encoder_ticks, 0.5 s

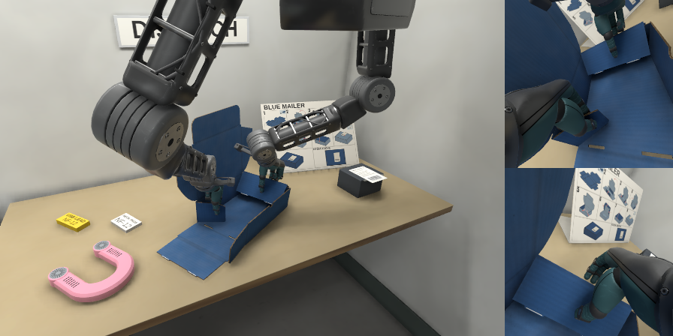R joints -10 7 -45 83 -33 -95 140, 269 -136 62, 11 -2 -99, 5 -100 2, 53, tips 14 7 125, 24 75 125, 7 75 125, -10 40 66. L joints 12 36 -71 87 24 -22 3, 315 79 50, 1 0 -100, -53 85 -1, 0, tips 17 -41 124, 17 -52 125, 6 -45 63, -10 -43 56. Torso joints 625. Base. Camera -262 647 577, 55 -72 -43, -79 -61 0
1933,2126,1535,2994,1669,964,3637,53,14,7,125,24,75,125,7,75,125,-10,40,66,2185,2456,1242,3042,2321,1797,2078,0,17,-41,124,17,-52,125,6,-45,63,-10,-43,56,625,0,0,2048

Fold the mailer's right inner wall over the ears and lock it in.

1930,2129,1539,2988,1674,972,3634,27,16,34,122,24,75,125,7,75,125,-10,40,66,2184,2447,1238,3021,2319,1802,2076,0,18,-62,115,20,-33,115,6,-45,63,-10,-43,56,623,0,0,2048
